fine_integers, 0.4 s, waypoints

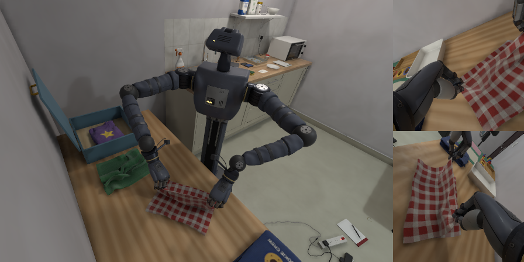R 584 -108 915, 6 0 -100, 47 88 3, 0, tips 13 46 123, 22 51 126, 3 49 127, -12 47 122, -28 49 109. L 583 134 916, 2 -16 -99, -98 21 -5, 0, tips 15 -43 124, 22 -51 126, 5 -47 125, -13 -46 122, -28 -49 109. Base. Camera 1068 160 1690, -76 -20 -62, -32 94 9
58372,-10793,91523,7476,29934,246,0,1332,4595,12259,2176,5091,12585,279,4929,12699,-1237,4709,12166,-2797,4851,10927,58313,13409,91588,19108,-23746,2119,0,1468,-4327,12373,2235,-5135,12602,497,-4670,12513,-1268,-4645,12181,-2784,-4931,10927,0,0,0

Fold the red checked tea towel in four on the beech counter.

61227,-10851,88559,7444,29526,288,0,2141,8270,9845,1814,2440,11164,536,3387,11733,-1236,4732,12166,-2769,4925,10926,61191,13467,88572,19470,-24077,2267,54,2136,-8383,9784,1815,-2411,11124,496,-3515,11815,-1267,-4717,12179,-2773,-4957,10926,-8,0,1
